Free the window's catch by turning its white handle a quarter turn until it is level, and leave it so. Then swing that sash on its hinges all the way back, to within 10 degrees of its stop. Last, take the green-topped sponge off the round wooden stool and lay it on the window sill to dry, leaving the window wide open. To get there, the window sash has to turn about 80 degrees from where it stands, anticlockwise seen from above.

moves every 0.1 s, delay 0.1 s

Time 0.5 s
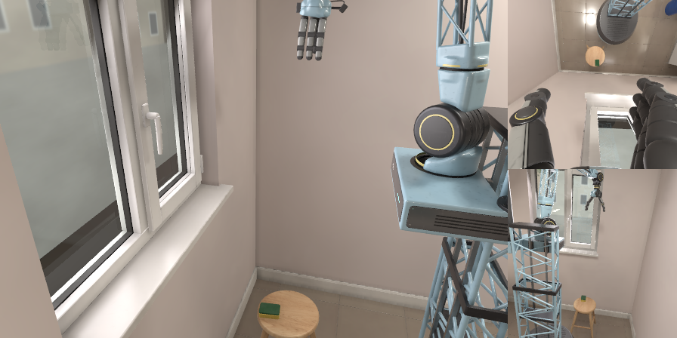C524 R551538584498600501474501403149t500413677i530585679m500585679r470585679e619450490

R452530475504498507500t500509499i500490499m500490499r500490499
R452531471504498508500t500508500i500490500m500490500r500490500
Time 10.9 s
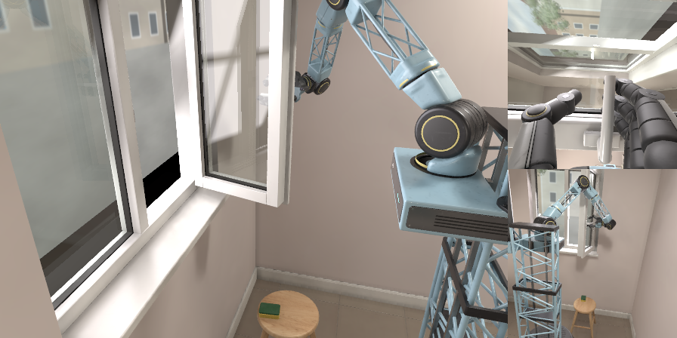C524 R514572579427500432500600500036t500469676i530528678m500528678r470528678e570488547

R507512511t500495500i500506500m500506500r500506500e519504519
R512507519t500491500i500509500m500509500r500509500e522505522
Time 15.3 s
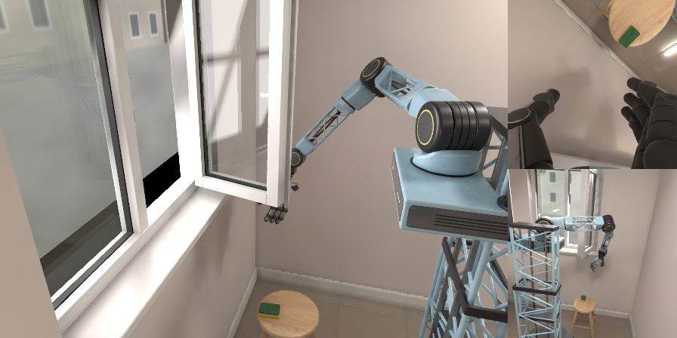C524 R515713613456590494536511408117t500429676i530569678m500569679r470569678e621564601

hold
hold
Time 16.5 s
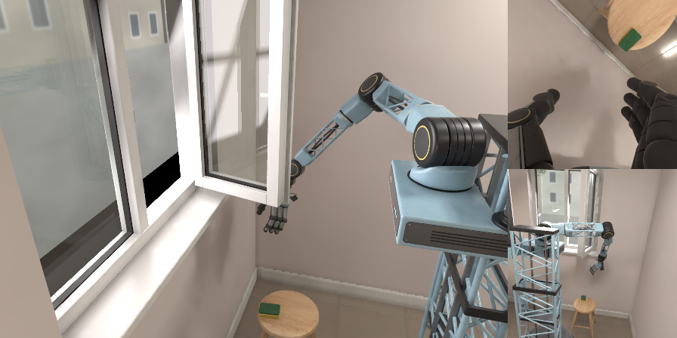C524 R515727613456590493537510408117t500429676i530569678m500569679r470569678e622578601

R500523499e500523500
R500521499e500521500
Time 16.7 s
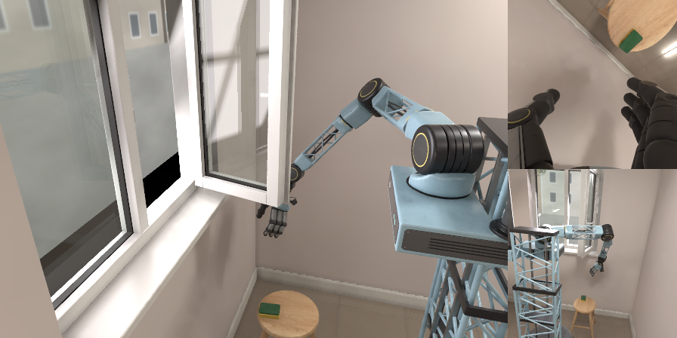C524 R515732612456589493537511408117t500429676i530569678m500569679r470569678e621583601

R500519500e500519500
R500517500e500518500
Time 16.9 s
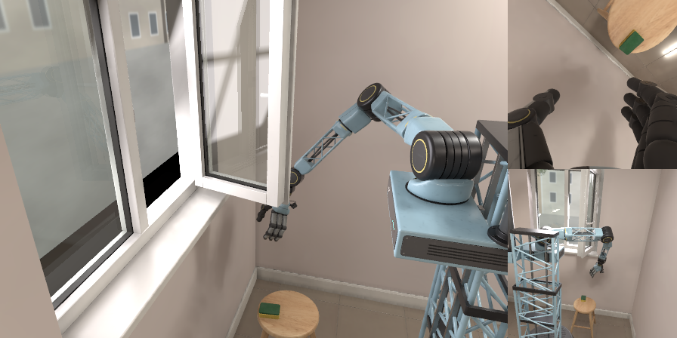C524 R515736612456589493537510408117t500429676i530569678m500569679r470569678e622588601

R500520500e500520500
R500519500e500519500
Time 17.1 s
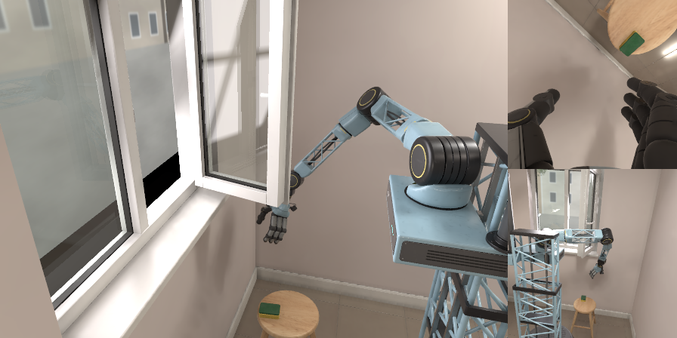C524 R515740612456589493537511408117t500429676i530569678m500569679r470569678e622591601

R500517500e500517500
R500515500e499514499
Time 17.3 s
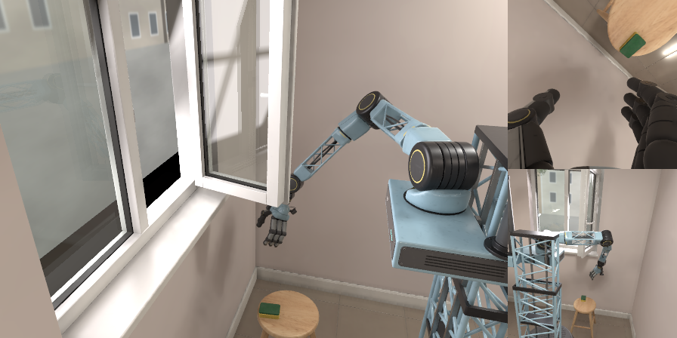C524 R515744613456590493537510408117t500429676i530569678m500569679r470569678e622596601

R500521499e499521500
R500522499e500522500
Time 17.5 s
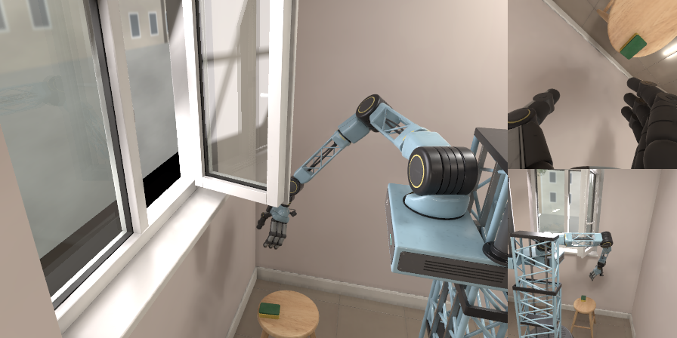C524 R515747612456589493537511408117t500429676i530569678m500569679r470569678e621599601

R500521500e501521500
R500518500e500519500
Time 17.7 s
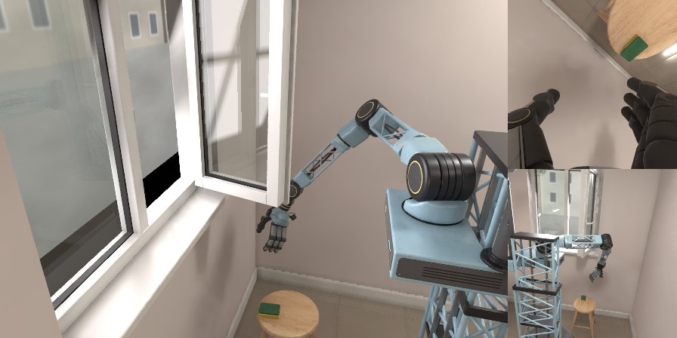C524 R515752612456589493537510408117t500429676i530569678m500569679r470569678e621603601

R500520500e500520500
R500519500e500519500
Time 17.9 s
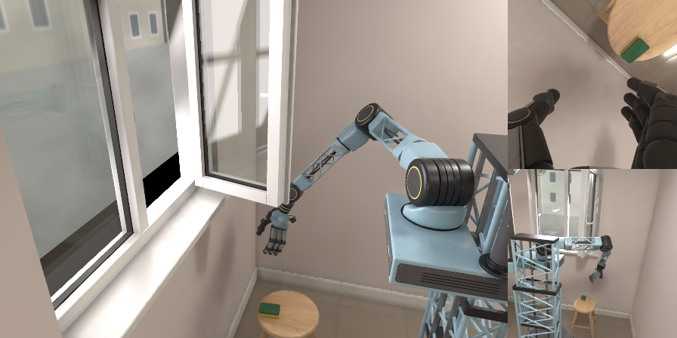C524 R515756612456589493537511408117t500429676i530569678m500569679r470569678e622607601

R500519500e500519500
R500518500e500518500
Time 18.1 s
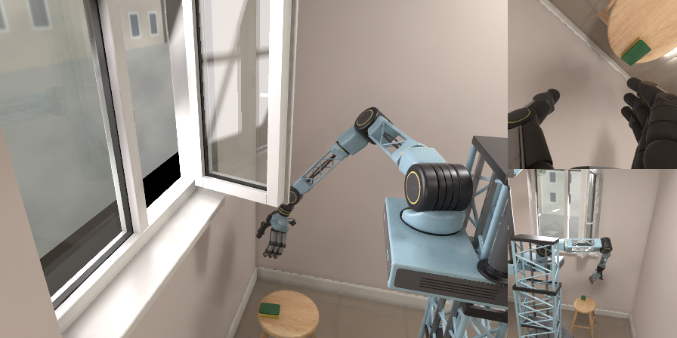C524 R515760612456589493537510408117t500429676i530569678m500569679r470569678e622611601

R500518499e499518500
R500518500e500518500
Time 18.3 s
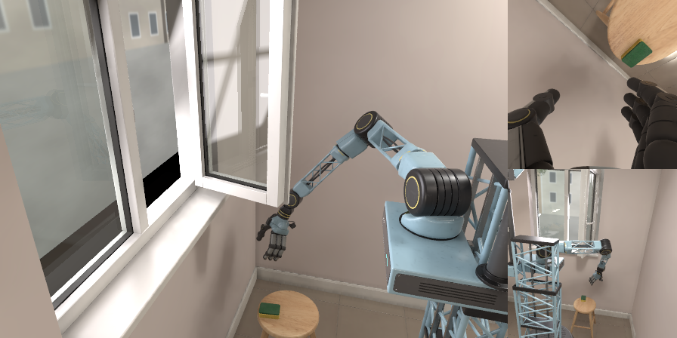C524 R515764612456590493537511408117t500429676i530569678m500569679r470569678e622615601

R500518499e500518500
R500516500e500517500
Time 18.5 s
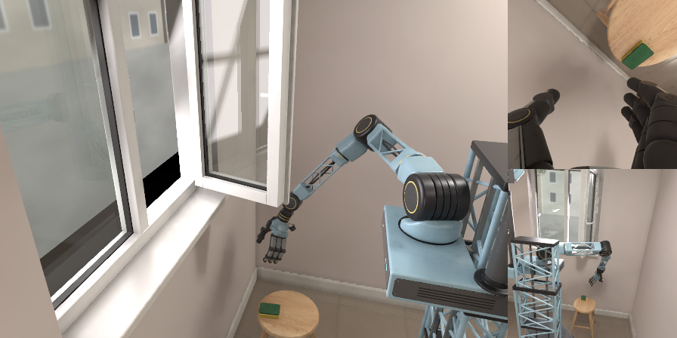C524 R515768612456590493537511408117t500429676i530569678m500569679r470569678e621619601

R500515500e500515499
R500514500e501514499
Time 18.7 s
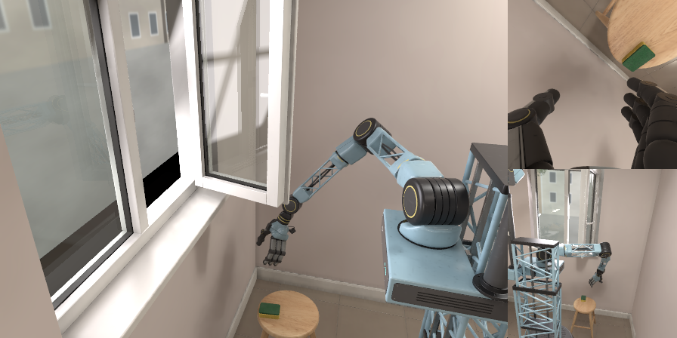C524 R515771612456590493537511408117t500429676i530569678m500569679r470569678e622622601

R500510500e501511500
Re501505500
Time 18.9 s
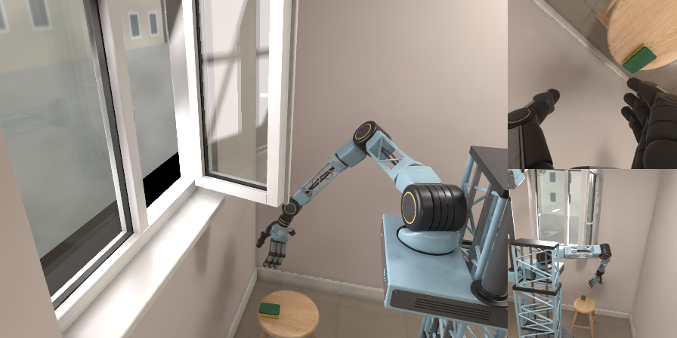C524 R515774612456589493537511408117t500429676i530569678m500569679r470569678e622625601

hold
hold
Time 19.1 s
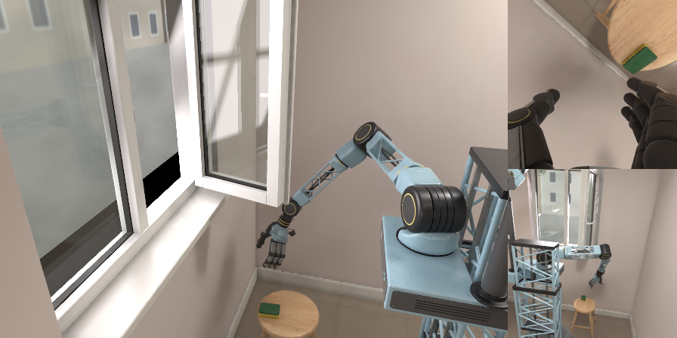C524 R515774612456589493537511408117t500429676i530569678m500569679r470569678e622626601

hold
R501503498500496499500
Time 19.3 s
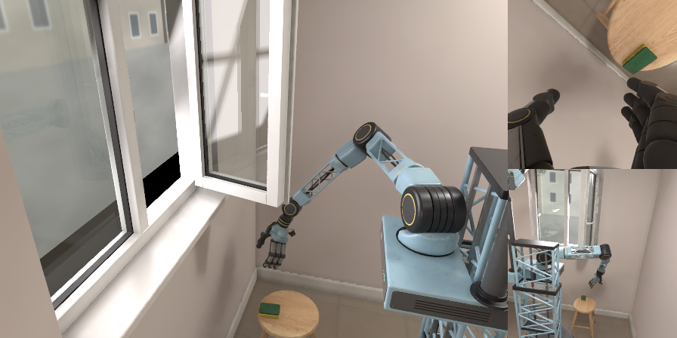C524 R515774612456590493537510408117t500429676i530569678m500569679r470569678e622627601

R502506495499490498500
R503510491499484497500
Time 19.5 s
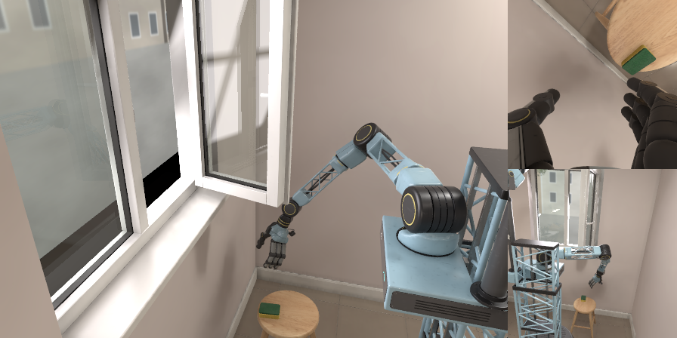C524 R515775612457590491540510409117t500429676i530569678m500569679r470569678e622627601

R503513488499479497500
R502514485500477497500
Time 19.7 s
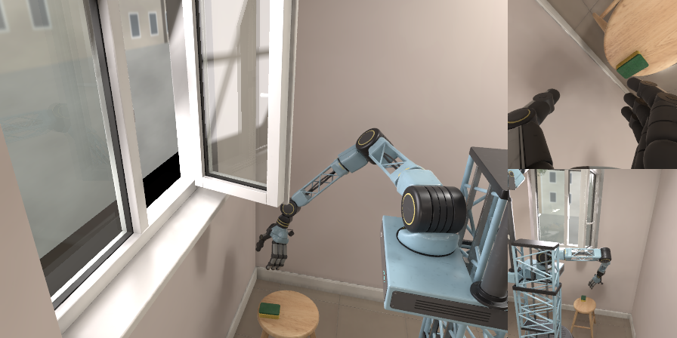C524 R516777610461591485551509415117t500429676i530569678m500569679r470569678e625633602

R503515484501476497500
R503515482502476497500
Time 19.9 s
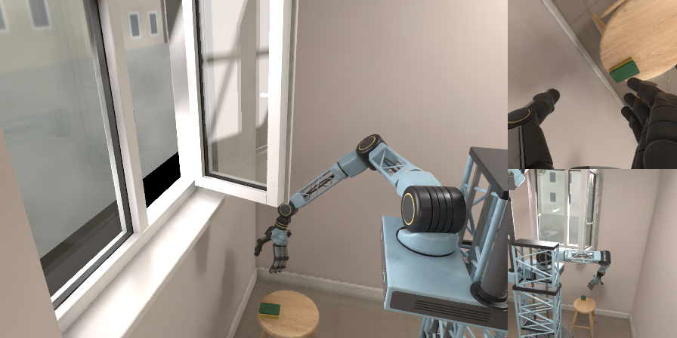C524 R517780607466592479565507425117t500429676i530569678m500569679r470569678e626640601

R504517480503477497500e490515498
R503517477504478497500e485509498
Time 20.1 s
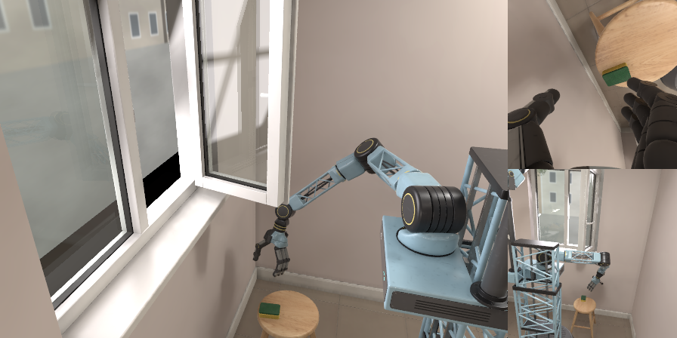C524 R518783603471593476577507437117t500429676i530569678m500569679r470569678e625643601

R503518475506478496500e483508498
R502519471509478495500e475501498
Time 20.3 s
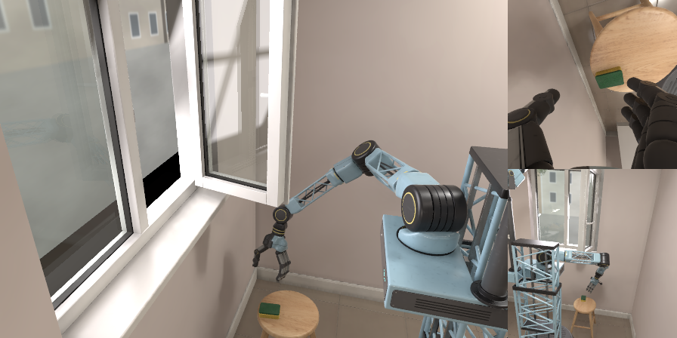C524 R519787598477594475586508450117t500429676i530569678m500569679r470569678e622646601

R503520467511480494500
R502518465513483493500
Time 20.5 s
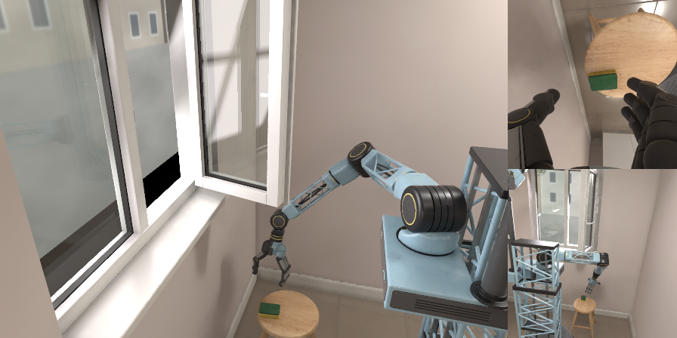C524 R519791592484596478593507465117t500429676i530569678m500569679r470569678e618647600

R501519462514486491500e435476490
R500516466514490491500
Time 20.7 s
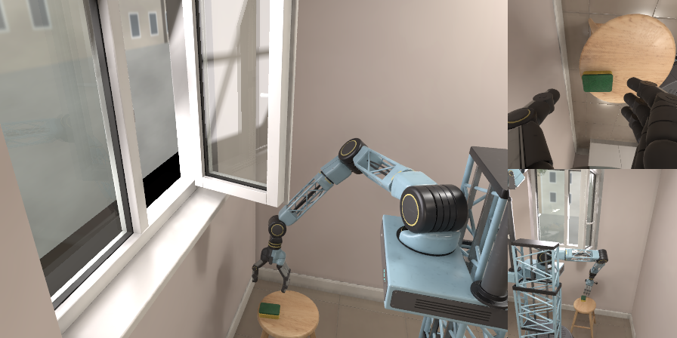C524 R520795585491599485597505476117t500429676i530569678m500569679r470569678e608643600

R500513472513495493500
R500506483509498496500
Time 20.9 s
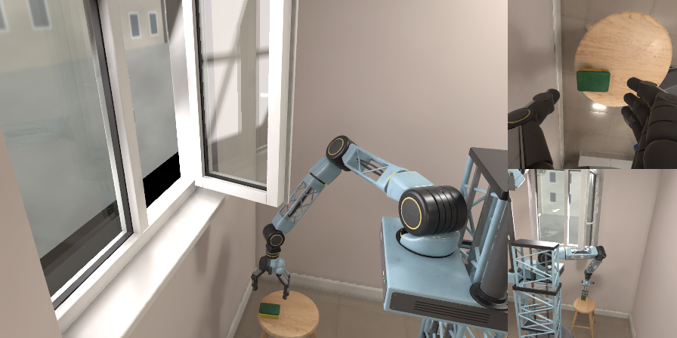C524 R520799578497600495598502483117t500429676i530569678m500569679r470569678e594639597

hold
hold
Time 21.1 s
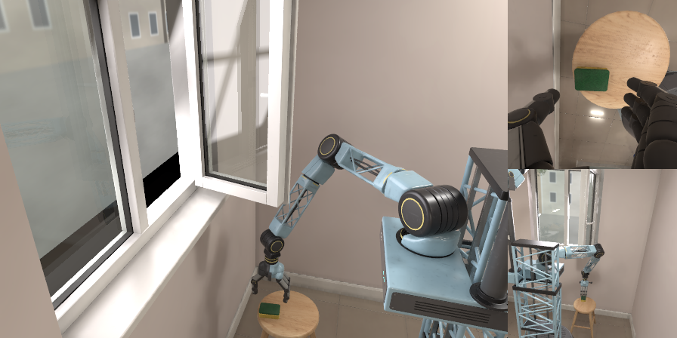C524 R520800575499600500599501484117t500429676i530569678m500569679r470569678e585636594

hold
hold
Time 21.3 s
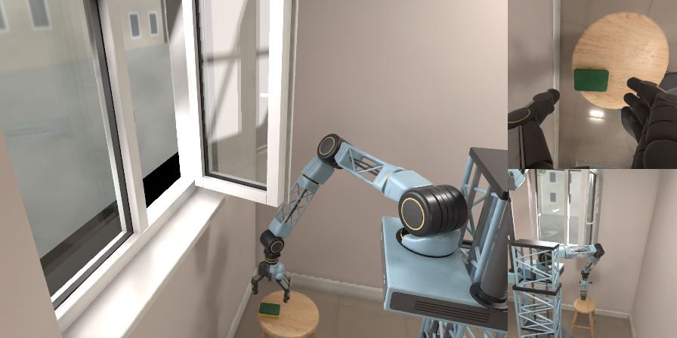C524 R520800575500600500599500484117t500429676i530569678m500569679r470569678e585636594

R500500500
R500505500
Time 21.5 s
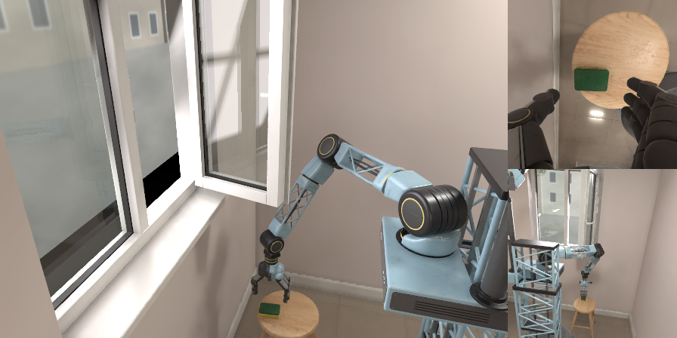C524 R520800575500600500599500484117t500429676i530569678m500569679r470569678e585636594

R498516501
R497528502e495527497
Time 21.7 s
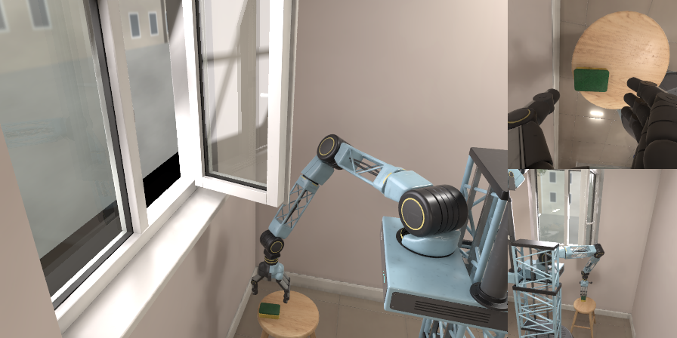C524 R520801575500600500599500484117t500429676i530569678m500569679r470569678e584636594

R497539502e494536495
R499542502e495538494
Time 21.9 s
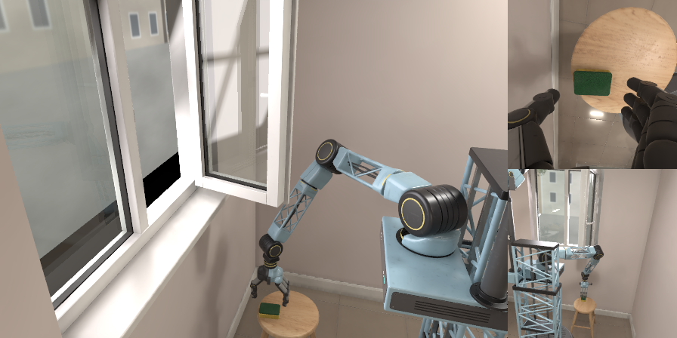C524 R519807576500600500599500484117t500429676i530569678m500569679r470569678e583641593

R499539501e494535493
R500531501501499500500t500504500i500498499m500499499r500496500e494527493
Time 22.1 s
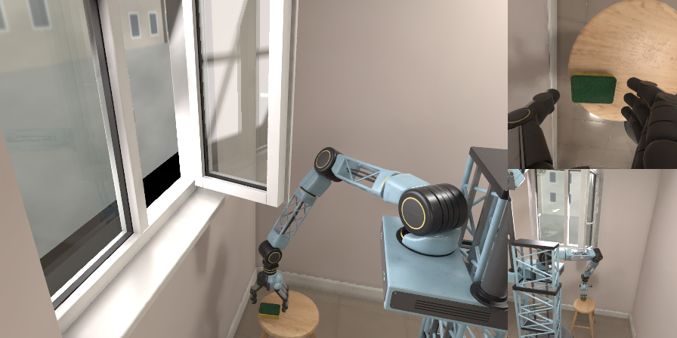C524 R519816576500600500599500484117t500429676i530569678m500569679r470569678e582649592

R500521500t500507500i500495499m500495499r500493500e496519495
R500513500t500510501i500492500m500492500r500490501e498512497
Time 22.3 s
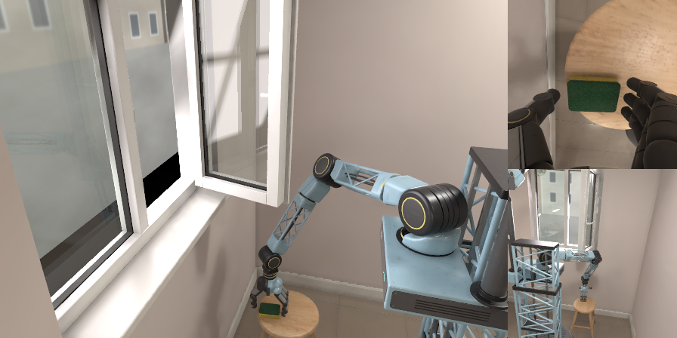C524 R519822576500600500599500484115t500430676i530568678m500568678r470568678e581655590

R500507499t500510500i500490500m500490500r500489500e498507498
R499503500t500508500i500489500m500489500r500489500
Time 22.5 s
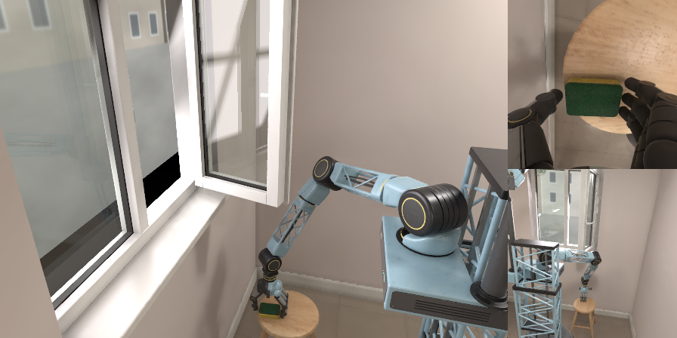C524 R519825576500600500599500485104t500436676i530563678m500563678r470562678e581658590

Rt500506500i500495500m500495500r500495500
R500500500t500505500i500495500m500495500r500496500
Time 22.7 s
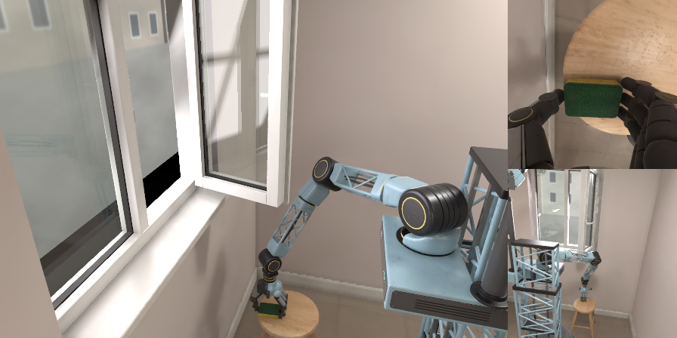C524 R519825576500600500599500485094t500440676i530556678m500557678r470555678e580659589

Rt500497500i500498500m500498500
R500498500t500509500i500491500m500491500r500491500
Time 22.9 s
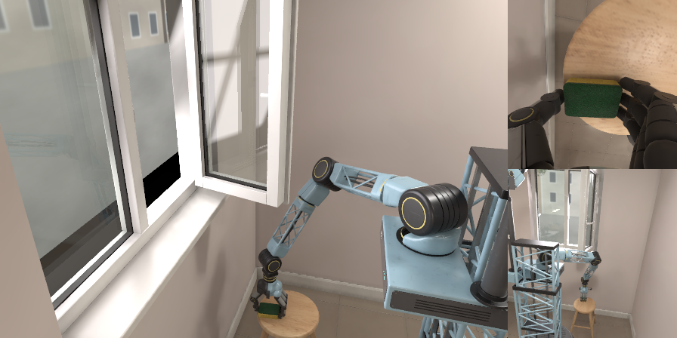C524 R519825576500600500599500485091t500441676i530555678m500556678r470554678e580659589

R500495500t500522498i500485499m500484499r500485499
R500490500t500529497i500483499m500482499r500482499
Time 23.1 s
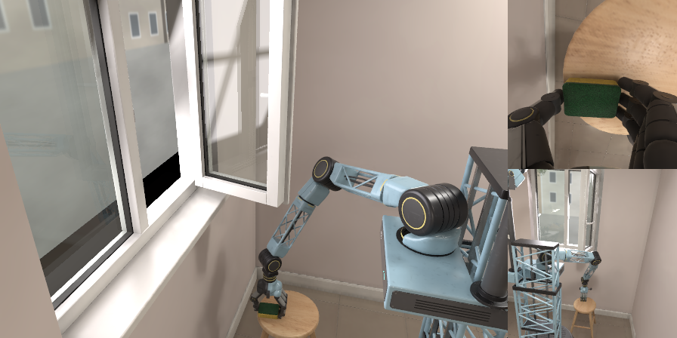C524 R519825576500600500599500485087t500442676i530551678m500553678r470551678e580659589

R500483500i500485498m500483498r500483498
R500478500t500517498i500487499m500486499r500486499e504482505
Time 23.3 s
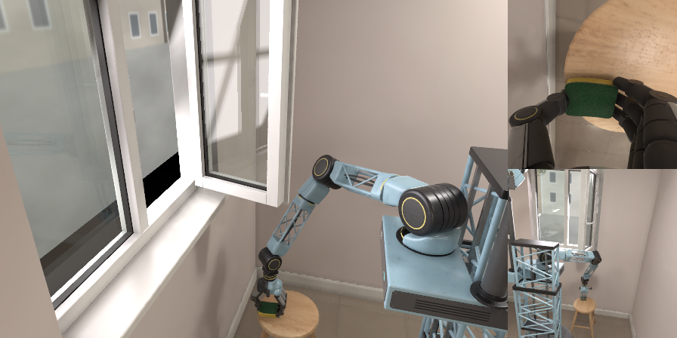C524 R519822576500600501599500484067t500455675i530542677m500545678r470542678e580657590

R500477500t500509499
R500481500t500505499i500494500m500491500r500492500
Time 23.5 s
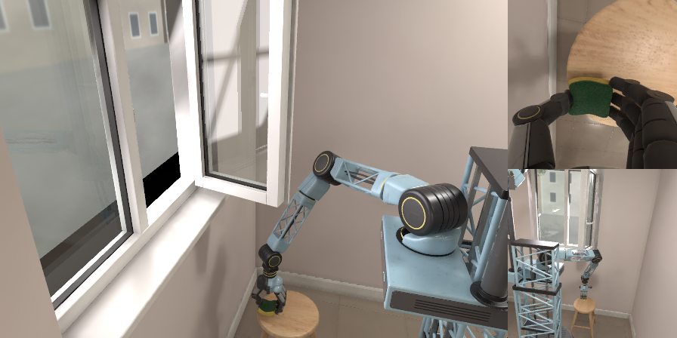C524 R519817576500600501599500484057t500459675i530536677m500540677r470537677e581653591

R500490500t500503500
Rt500502500i500497501m500495500r500496500
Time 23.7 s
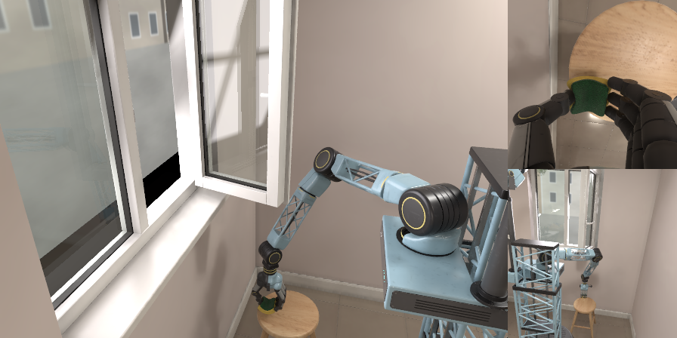C524 R519814576500600501599500485056t500458675i530534677m500537678r470535678e581649592

Rt500502500i500498501m500496500
Rt500502500m500497500r500497500
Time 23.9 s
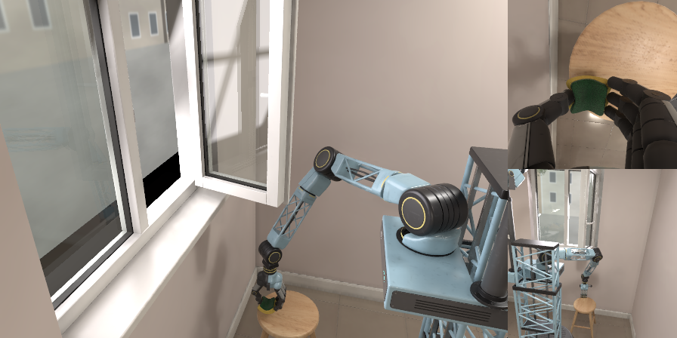C524 R519814576500600501599500485057t500456676i530534678m500537678r470534678e581648592

Rt500502500r500498500
R501496499498501500500t500502500i500499500
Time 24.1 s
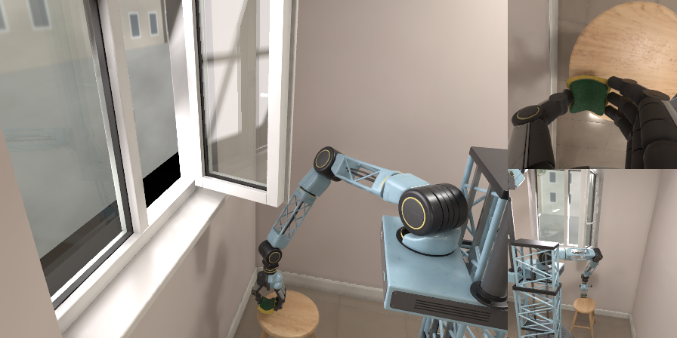C524 R519814576500600501599500485059t500455676i530535678m500537678r470535678e582649592

R502486497496504502500m500497500
R503476494492508504500e529488512
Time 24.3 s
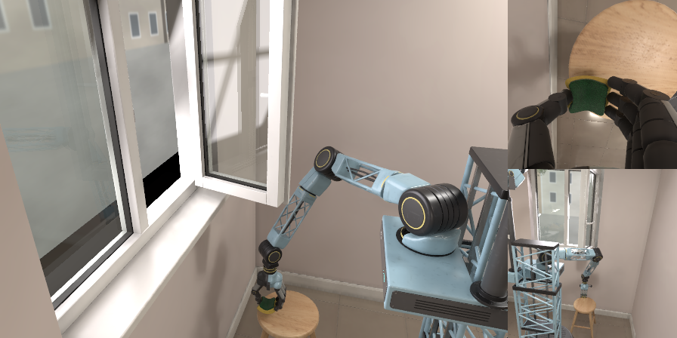C524 R519813576500600499599500484061t500453676i530535679m500537678r470535678e582648592

R505471488487513505500e546491516
R506471483484516506500t500504499e555499516
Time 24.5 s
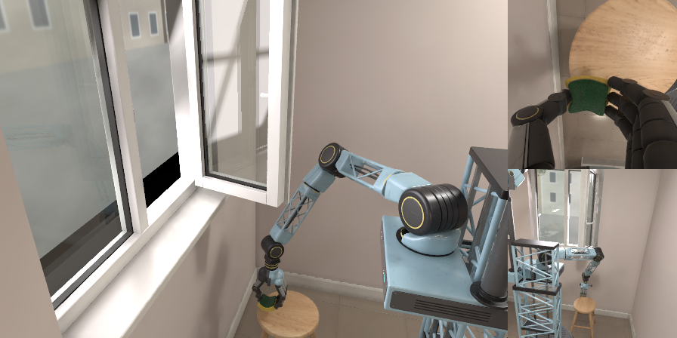C524 R520807574496600493597502477062t500453676i530535679m500538679r470535678e587646594

R507472480483519507500
R507473477482520506500
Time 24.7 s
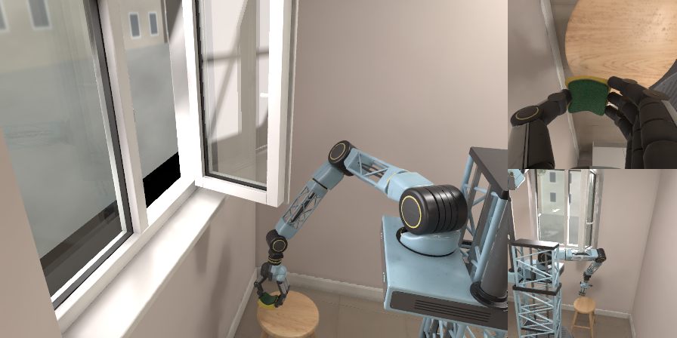C524 R521801570491598483594503465063t500452676i530535679m500538679r470535678e597645597

R507474474482520506500
R506473470482519506500
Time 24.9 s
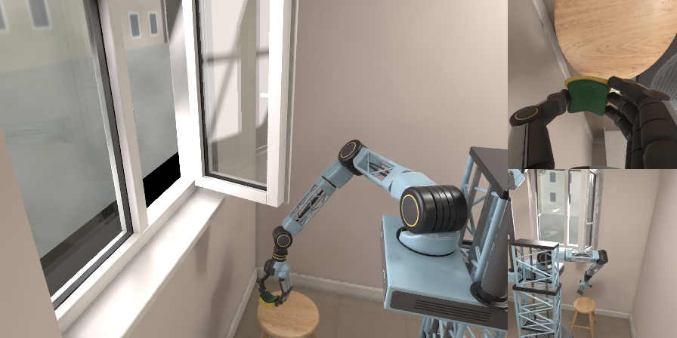C524 R522796566484595473588501452063t500451676i530535679m500538679r470535678e608645599

R505471467482519505500
R505469464482520504500t500505500e551512500
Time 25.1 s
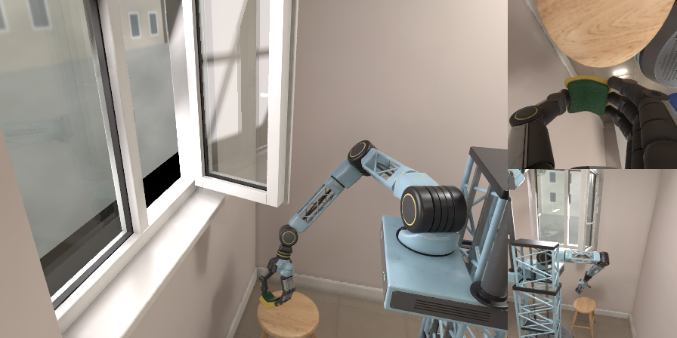C524 R524790559476590465580498441063t500451676i530535679m500538679r470535678e618646601

R504466460482520504500e547507499
R504463456483521503500e537498499
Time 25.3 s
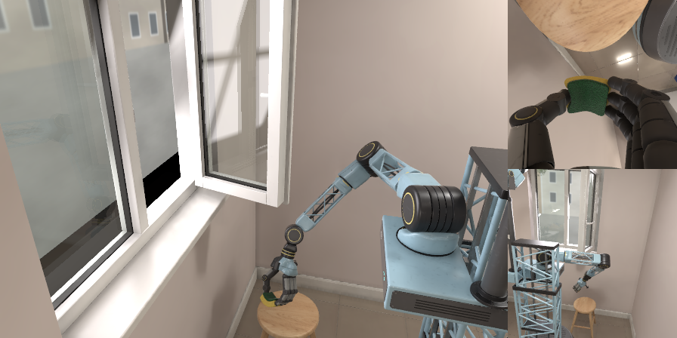C524 R524784552468585458571492430064t500451676i530535679m500538679r470535678e628647601

R501460453484521502500e521486500
R499460454486520500500
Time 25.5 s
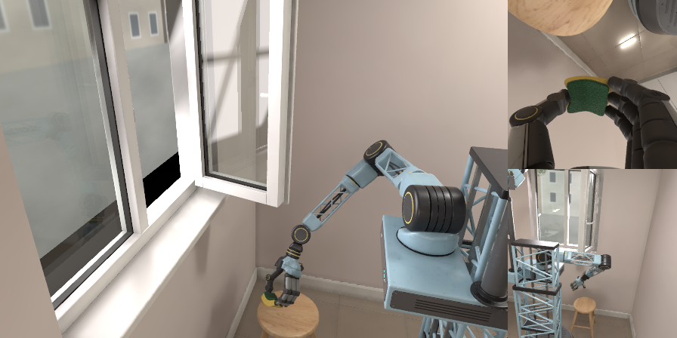C524 R525776543460580454560485422064t500451676i530535679m500538679r470535678e635646601

R498465462489516500500
R497471469492513499500
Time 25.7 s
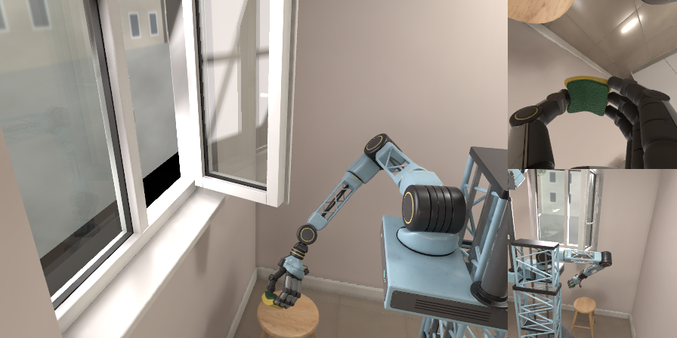C524 R525768534454576453549478416064t500451676i530535679m500538679r470535678e635639601

R496475473493511499500
R495475475494510498500e446449492
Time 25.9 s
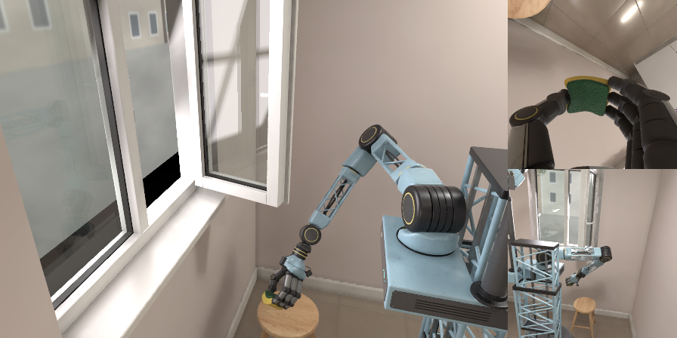C524 R524762528450573454541473413064t500451676i530535679m500538679r470535678e628629602

R494476478496509498500e441447487
R493476480497508498500e444451483
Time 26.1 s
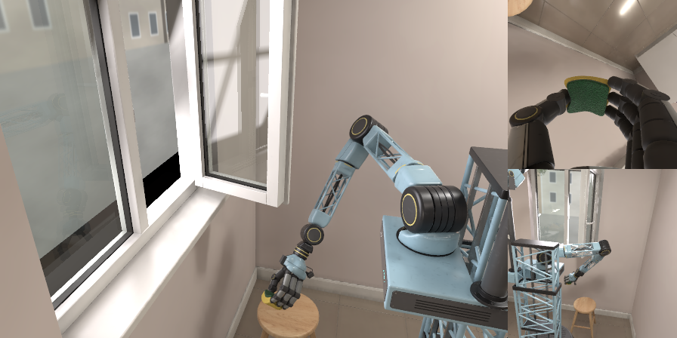C524 R523757523448572455535469411064t500451676i530535679m500538679r470535678e617619600

R493478481497509497500e454460482
R493475481497510497500e460462480
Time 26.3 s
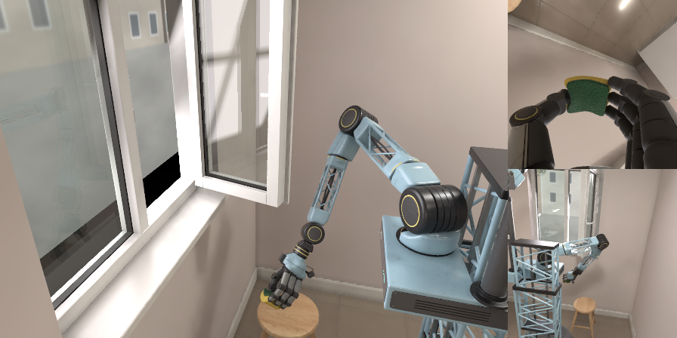C524 R521752519446572456529467410064t500451676i530535679m500538679r470535678e605608597

R488468479497512495500
R484461476497514494500
